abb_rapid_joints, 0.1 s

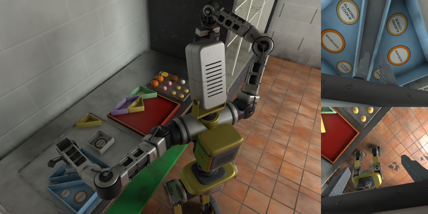R joints 164 22 -133 73 -28 109 -145, 363 -176 432, 0 0 -100, 0 -100 0, 110. L joints 73 122 -82 100 -82 82 55, 176 609 58, 0 0 -100, 97 -23 0, 22. Torso joints 418. Base. Camera -485 455 1031, 65 -28 -70, -41 -91 -1
T_ROB_R: MoveAbsJ [164.1,22.3,-132.7,73.4,-28.4,109.4,-144.8], vmax, fine, tool0;
T_ROB_R: g_MoveTo 110.0;
T_ROB_L: MoveAbsJ [73.3,121.5,-82.3,99.9,-82.4,82.1,55.2], vmax, fine, tool0;
T_ROB_L: g_MoveTo 21.6;
Set_torso [418.3];
Set_base [0.0,0.0,0.0];

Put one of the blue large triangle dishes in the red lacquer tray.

T_ROB_R: MoveAbsJ [164.0,22.2,-132.7,73.3,-28.4,109.5,-144.9], vmax, fine, tool0;
T_ROB_L: MoveAbsJ [73.2,121.1,-84.6,99.7,-82.8,79.6,55.2], vmax, fine, tool0;
Set_base [0.0,0.1,0.0];
